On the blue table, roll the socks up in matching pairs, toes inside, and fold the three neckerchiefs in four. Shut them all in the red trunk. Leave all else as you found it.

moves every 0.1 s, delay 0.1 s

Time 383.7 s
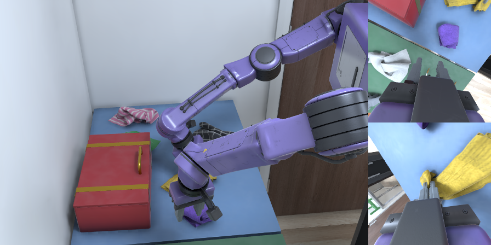C535 R515718492549587495413549509006e560635522 L500691425491597524593500536040e557585373

R494501501501500512506
R492500502502500516500
R492500502501500518516
R490500502501500518500
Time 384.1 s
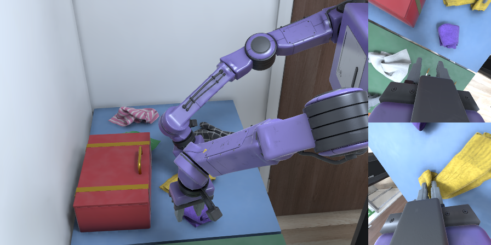C535 R514718492538592496408538510022e555624533 L500691425491597524593500536040e557585373

R489500501501500519509e494474522
R488500501502500519500e496477516
R487498501502500519511e497475511
R490493502501500516500e497475509
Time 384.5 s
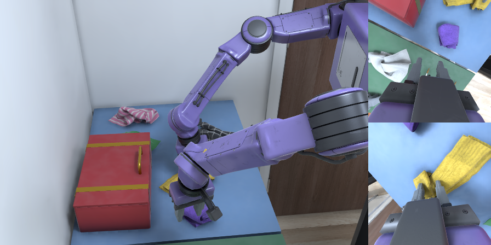C535 R510718493518598498402518511042e553616539 L500691425491597524593500536040e557585373

R493487501501500513500
R496483501501500511500
R498480501501500510503
R505479506501500509500
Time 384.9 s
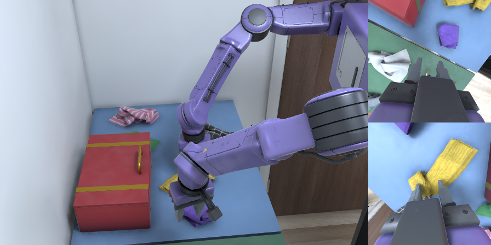C535 R508714493503600500401503511045e553607541 L500691425491597524593500536040e557586373

R512477511501500509500
R519476515501500509500
R521477516501500509500
R517483512
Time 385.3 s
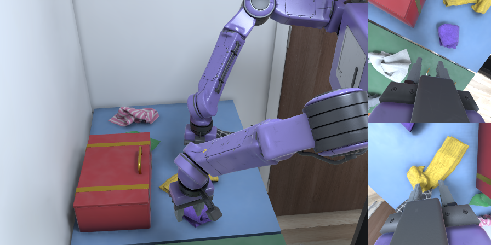C535 R511707496493600500401493511045e555593544 L500691425491597524593500536040e557586373

hold
hold
hold
hold
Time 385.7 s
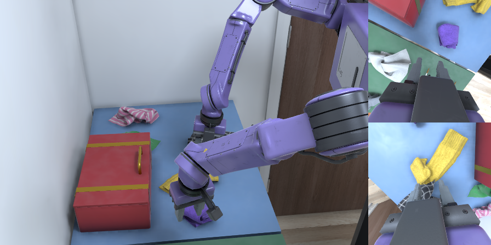C535 R514704499489599501401489511045e556589545 L500691425491597524593500536040e557586373

hold
R499488510499499499500 L506496518497503501500
R498476520497499498500e508489531 L512493535495506502500
R497466529496499497500e513484542 L517490550492508504500
